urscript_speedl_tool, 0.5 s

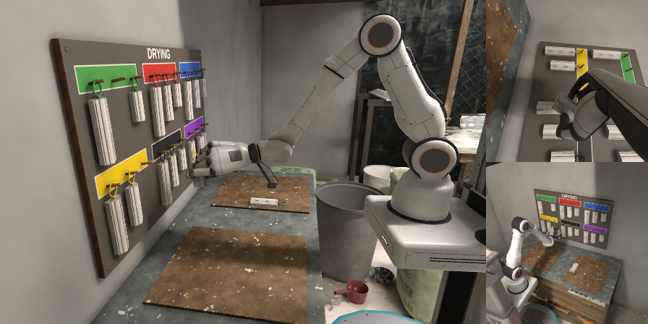R -159 367 934, -78 46 43, -59 -29 -75, 25, tips 24 35 155, 24 98 157, 9 64 89, -14 61 80, -31 59 72. Base. Camera 1382, 0 32 95, 100 1 0

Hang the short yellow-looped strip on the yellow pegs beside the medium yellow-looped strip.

speedl(in_tool([0.006, 0.151, -0.005, -0.41, -0.40, -0.41]), a=5)
rq_move(236)
set_thumb([0.000, 0.000, 0.000])
set_index([0.000, 0.000, 0.000])
set_middle([0.000, 0.000, 0.000])
set_ring([0.000, 0.000, 0.000])
set_little([0.000, 0.000, 0.000])
set_base([0.000, 0.000, 0.000])
